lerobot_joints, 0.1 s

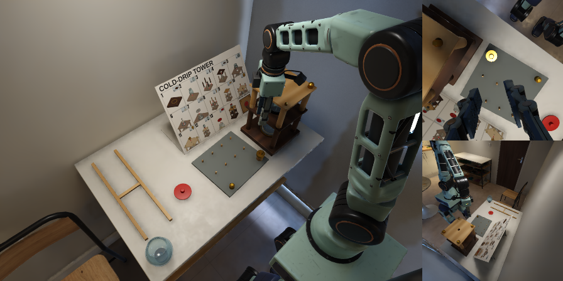R joints -17 11 -39 114 8 58 105, 412 -129 266, 0 0 -100, -75 66 0, 38. Torso joints 400. Base. Camera 79 401 914, 45 -41 -80, -67 -75 1
{"j1.pos": -16.6, "j2.pos": 11.0, "j3.pos": -39.1, "j4.pos": 113.7, "j5.pos": 8.0, "j6.pos": 57.9, "j7.pos": 105.0, "grip.pos": 28, "t1.pos": 399.7, "forward.pos": 0.0, "left.pos": 0.0, "turn_left.pos": 0.0}

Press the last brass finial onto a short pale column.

{"j1.pos": -19.8, "j2.pos": 11.9, "j3.pos": -36.8, "j4.pos": 119.6, "j5.pos": 9.3, "j6.pos": 51.1, "j7.pos": 108.8, "grip.pos": 28, "t1.pos": 399.7, "forward.pos": -0.1, "left.pos": 0.2, "turn_left.pos": 0.0}
